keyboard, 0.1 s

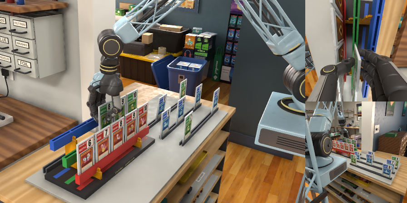R -147 533 1070, -6 100 5, -85 -8 51, 0, tips 0 -13 175, 30 10 178, 0 10 177, -30 10 177. Base. Camera 743, 2 40 92, 100 -5 0

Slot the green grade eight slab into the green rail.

> f2
